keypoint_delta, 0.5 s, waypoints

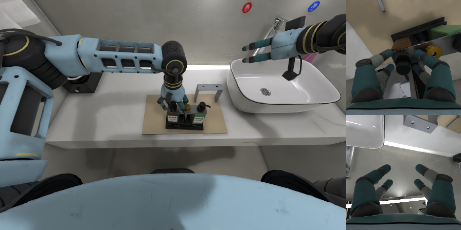R 279 233 384, -25 64 72, -94 1 -33, 49, tips 19 -33 131, 19 32 131, -19 33 131, -19 -32 131. L 0 410 280, 0 100 0, 93 0 -36, 42, tips 18 29 131, 19 -29 131, -19 -29 131, -19 29 131. Camera 564, 0 86 50, 100 0 0

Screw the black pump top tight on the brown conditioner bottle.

R500500500505500501496500498t500499500i500500500m500500500r500500500 L496439498509498506500499509t500500500i500500500m500499500r500500500
